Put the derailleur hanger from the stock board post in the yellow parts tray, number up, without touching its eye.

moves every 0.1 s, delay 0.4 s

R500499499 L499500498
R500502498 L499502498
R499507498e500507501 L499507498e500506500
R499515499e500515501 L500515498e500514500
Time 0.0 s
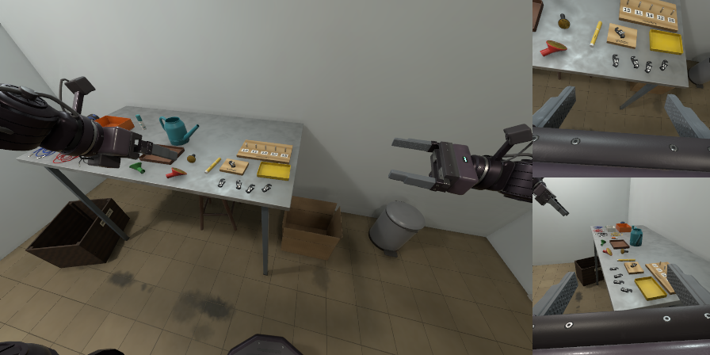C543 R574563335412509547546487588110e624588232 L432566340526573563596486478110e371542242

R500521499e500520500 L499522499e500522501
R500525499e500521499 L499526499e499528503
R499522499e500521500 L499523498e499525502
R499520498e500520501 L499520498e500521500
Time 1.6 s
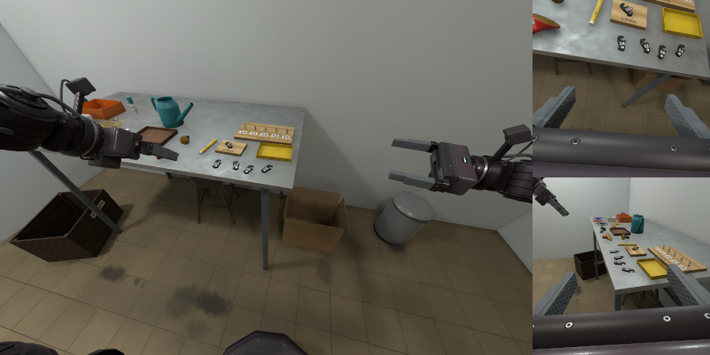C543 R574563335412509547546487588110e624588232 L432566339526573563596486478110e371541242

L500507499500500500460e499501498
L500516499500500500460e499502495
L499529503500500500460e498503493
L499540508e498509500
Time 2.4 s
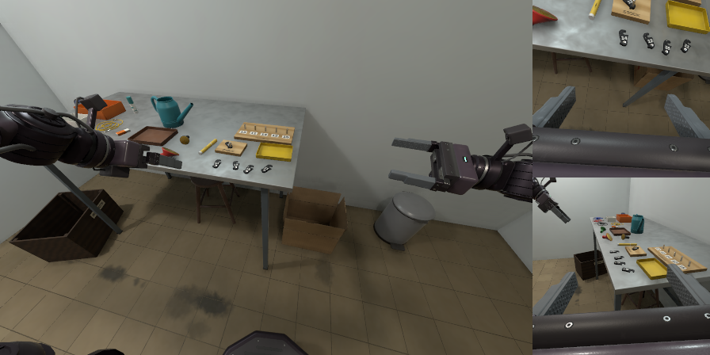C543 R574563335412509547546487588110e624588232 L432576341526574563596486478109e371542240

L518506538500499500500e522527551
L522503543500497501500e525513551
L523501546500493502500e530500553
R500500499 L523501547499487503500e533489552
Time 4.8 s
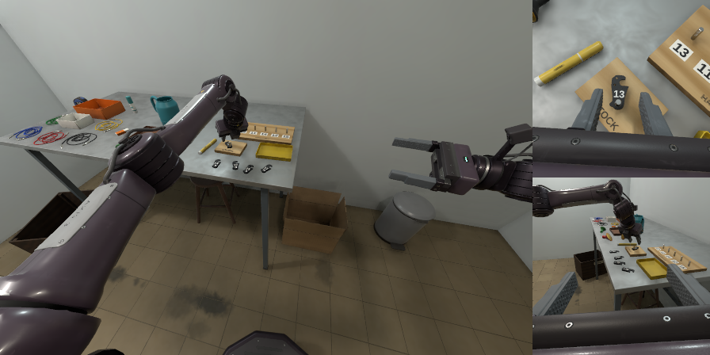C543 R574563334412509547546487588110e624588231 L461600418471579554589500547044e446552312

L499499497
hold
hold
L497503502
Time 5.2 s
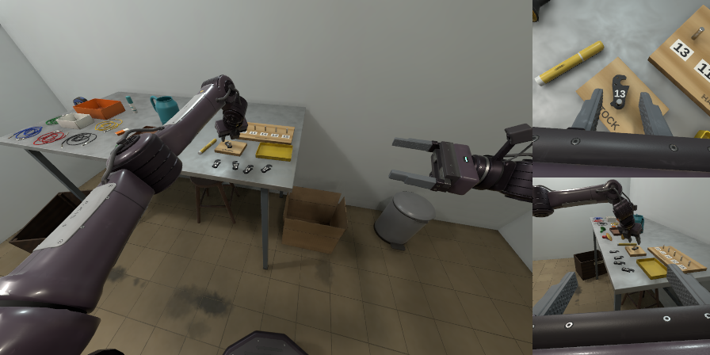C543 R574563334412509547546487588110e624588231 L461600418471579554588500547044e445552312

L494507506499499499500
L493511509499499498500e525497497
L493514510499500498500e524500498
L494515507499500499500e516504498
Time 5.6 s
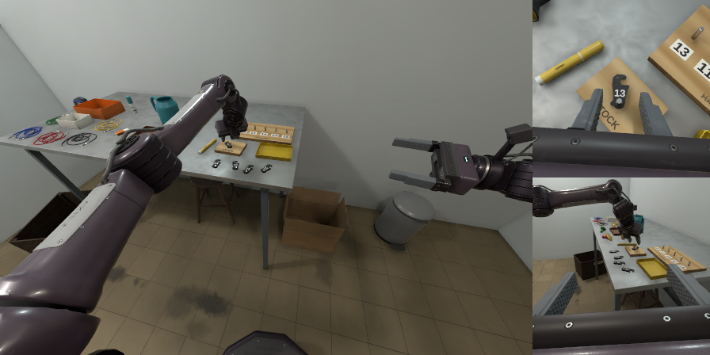C543 R574563334412509547546487588110e624588231 L461600418471579554589500547044e445552312

L494513503e506506499
L495508502e500507500
L497505500e498507501
L498502498e498505500
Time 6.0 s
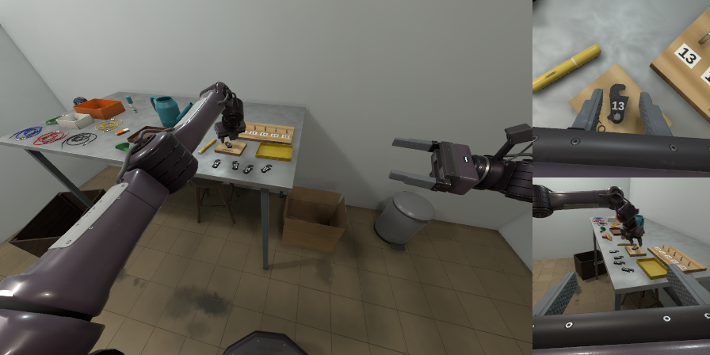C543 R574563334412509547546487588110e624588231 L458605423473581552588499547044e454551312

Le499503500
L498499496500500500500
L498499496500500500460
L499499497500500500460
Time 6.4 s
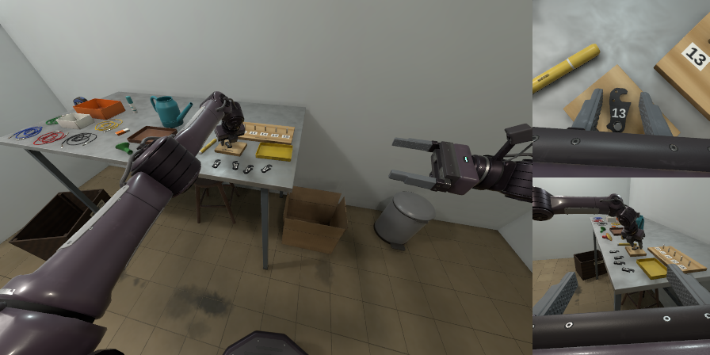C543 R574563334412509547546487588110e624588231 L457609425472581552588500547044e455553312

L499499497500500500460
hold
hold
L499499496500500500472
hold
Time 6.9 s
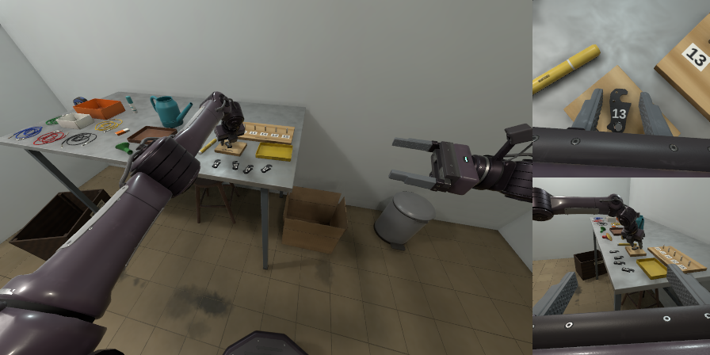C543 R574563334412509547546487588110e624588231 L457609425472581552588500547044e454554312

hold
hold
hold
hold
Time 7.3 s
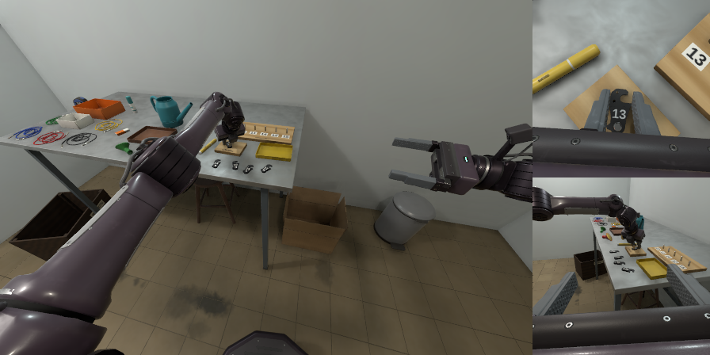C543 R574563334412509547546487588110e624588231 L457609425472581552588500548026e455554312

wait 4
L498499496
hold
hold
L499496496
L499492496e494503501
L499488496e491504501
L498485496e492502501
L498482496e494500501
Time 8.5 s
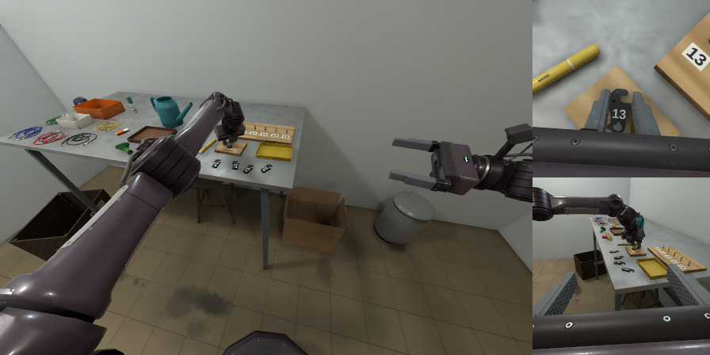C543 R574563334412509547546487588110e624588231 L457609425472581552588500548026e455553312

L498482496e496499500
L498488496e499499501
Le502499501
hold
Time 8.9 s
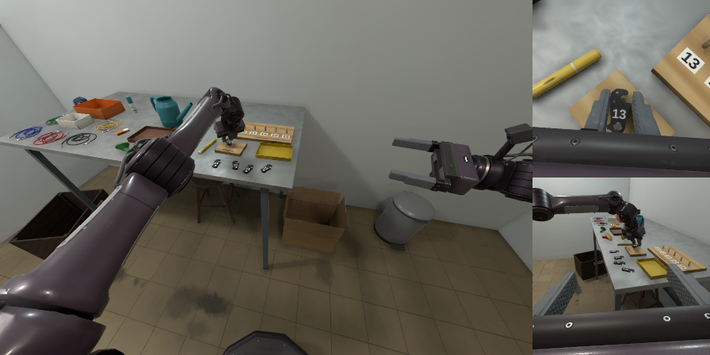C543 R574563334412509547546487588110e624588231 L457604424472581552588500547026e451554312

hold
hold
L506499496501502500500
L516498494501504500500e500508500
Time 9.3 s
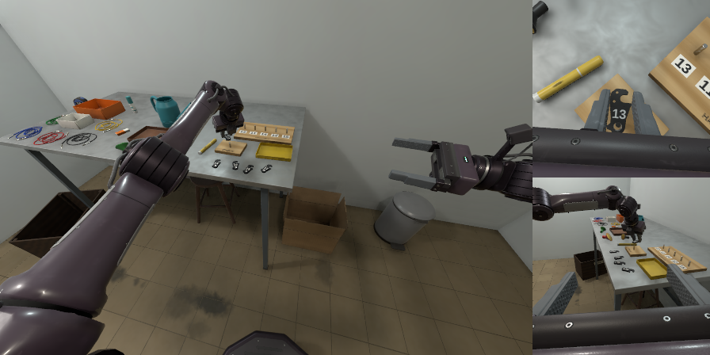C543 R574563334412509547546487588110e624588231 L457599424472581552588500548026e449554312

L528496492500509500500e501510500
L539495491500514500500
L543496490500517500500
L543498490500518499500
L542499491500519499500
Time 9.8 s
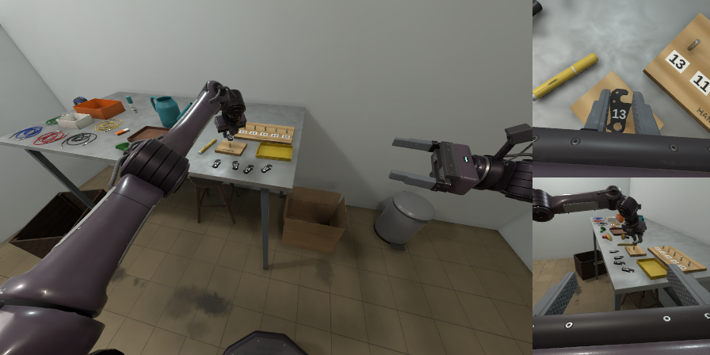C543 R574563334412509547546487588110e624588231 L461599424473580553589500545026e449556312

L541500491500520500500
L542501490500519500500
L543504490500518500500
L544511490500517500500
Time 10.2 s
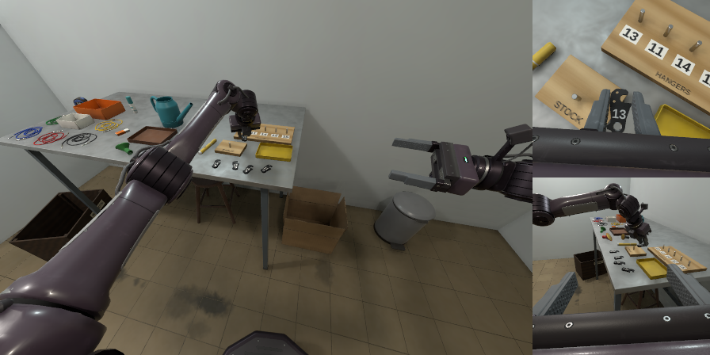C543 R574563334412509547546487588110e624588231 L479598420487580558598500522026e449559312

L540518490500514500500
L526523493500508499500
L511524496
L502518497
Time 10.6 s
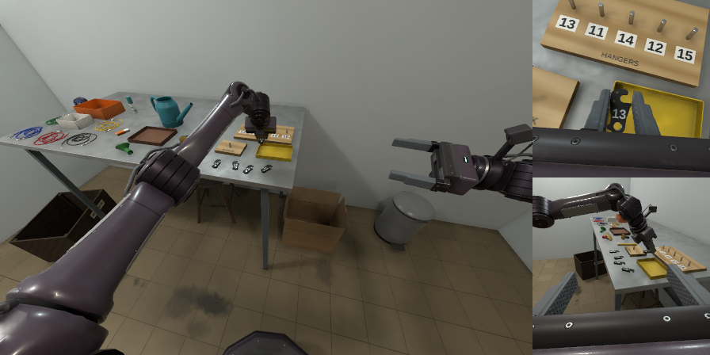C543 R574563334412509547546487588110e624588231 L499599417504580559600501493026e454560312

L499511497
L498505498
L498503498
hold
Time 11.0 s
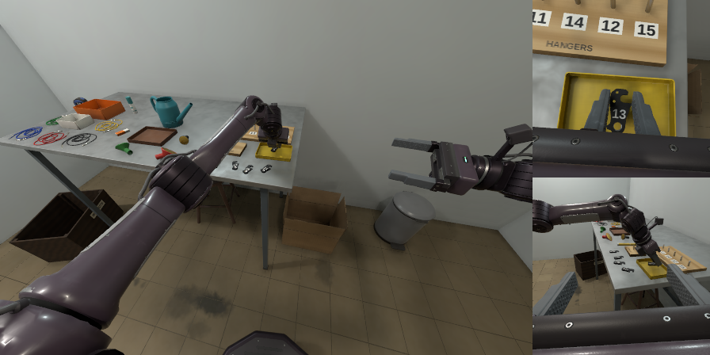C543 R574563334412509547546487588110e623588231 L511609415512581558598500480026e458564311

hold
hold
hold
L498499499
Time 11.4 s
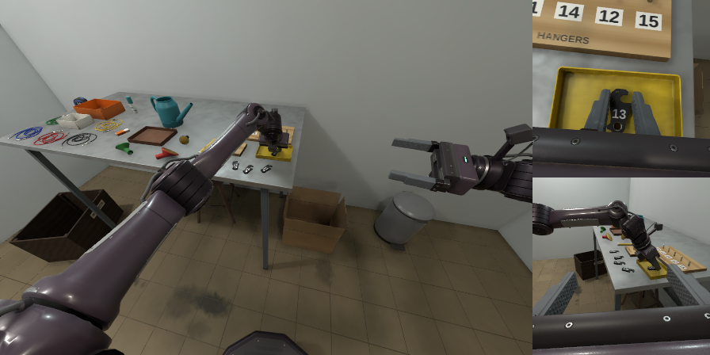C543 R574563334412509547546487588110e624588231 L511612415512581558598500480026e458566310

L498500500
hold
hold
L498500497500500500512
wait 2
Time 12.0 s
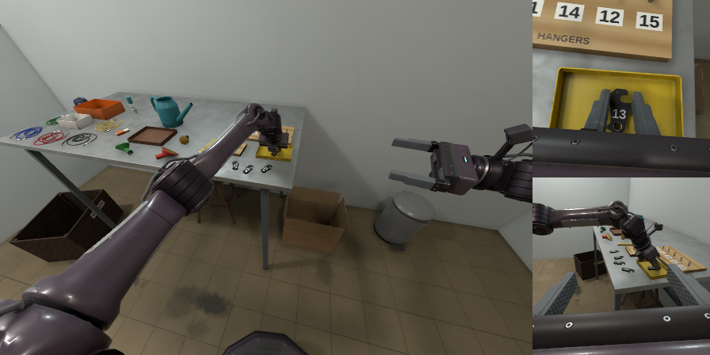C543 R574563334412509547546487588110e624588231 L511612415512581558598500480026e459566311

hold
L499499498500500500512
L498494498501500500500
L498486497502500500500
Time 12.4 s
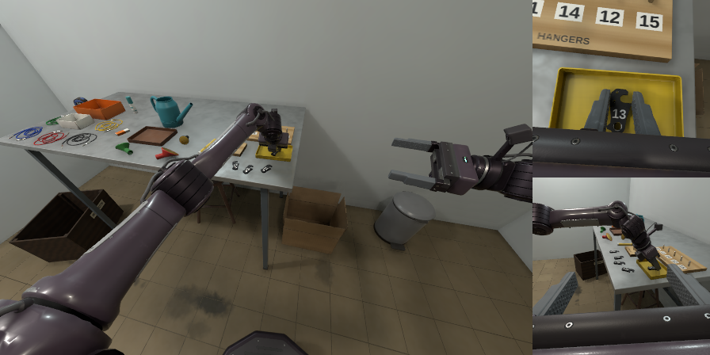C543 R574563334412509547546487588110e624588231 L511612415512580558598500480030e458566311

L497474492504500499500
L497465485506500498500
L494464478506500499500
L494466474506500499500
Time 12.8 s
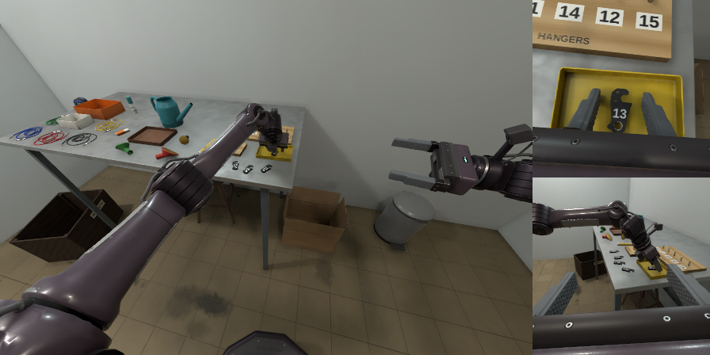C543 R574563334412509547546487588110e624588231 L511612415512580559598500480050e458566311

L495475478505500499500e487511498
L497485485503500499500
L498493493
hold
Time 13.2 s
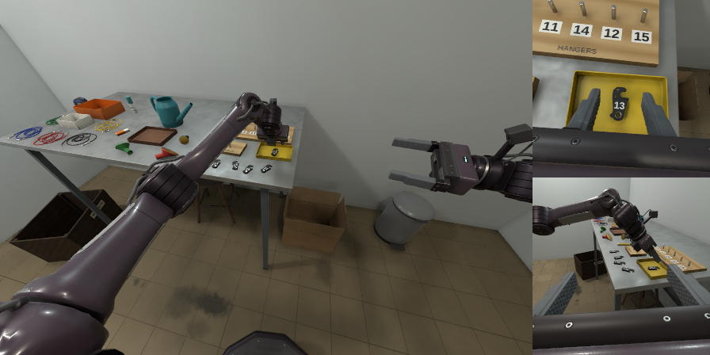C543 R574563334412509547546487588110e624588231 L510599409513575565598500480050e448569311

hold
L499499498
hold
hold
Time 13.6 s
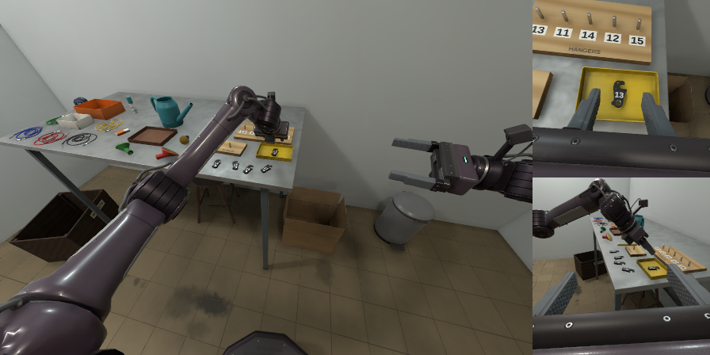C543 R574563334412509547546487588110e624588231 L509591403514571569598500480050e444573311

hold
hold
hold
hold
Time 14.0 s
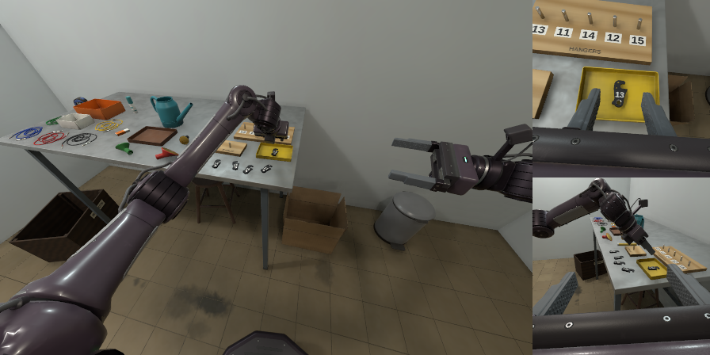C543 R574563334412509547546487588110e624588231 L509591403514572568598500480050e444573311

hold
hold
hold
hold
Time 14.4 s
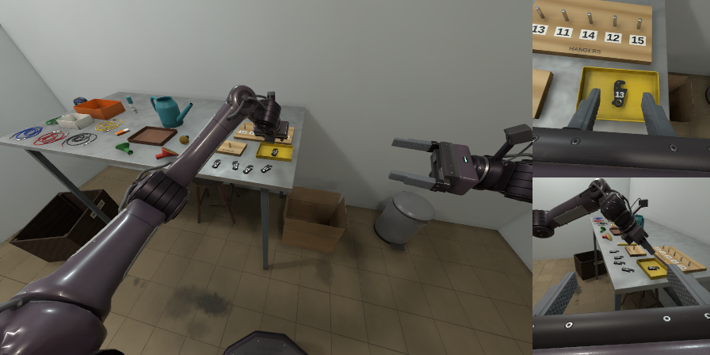C543 R574563334412509547546487588110e624588231 L509591403514572568598500480050e444573311

done
